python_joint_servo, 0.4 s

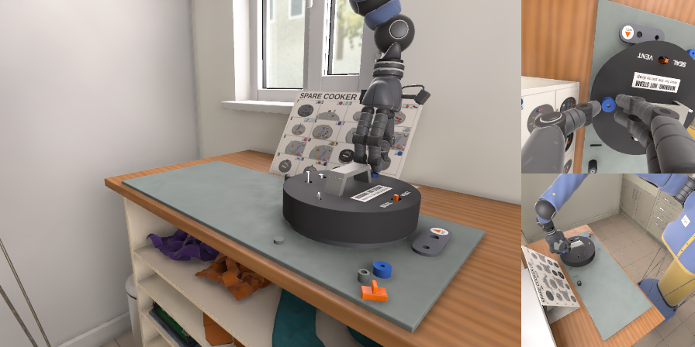R joints 114 18 -136 78 -65 35 -58, 884 -207 110, -15 -6 -99, -91 -38 16, 23, tips 0 -23 177, 15 22 178, -15 22 178. Torso joints 715. Base. Camera 362 -701 278, 43 86 -27, 89 -45 -1
arm.servo_j([1.997, 0.314, -2.377, 1.364, -1.143, 0.612, -1.005])
arm.gripper.move(0.023)
arm.move_thumb(0.000, -0.023, 0.177)
arm.move_index(0.015, 0.022, 0.178)
arm.move_middle(-0.015, 0.022, 0.178)
torso.move(0.715)
base.move(0.000, 0.000, 0.000)

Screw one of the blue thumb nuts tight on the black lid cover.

arm.servo_j([2.096, 0.255, -2.531, 1.498, -0.942, 0.534, -1.736])
arm.gripper.move(0.022)
arm.move_index(0.015, 0.021, 0.178)
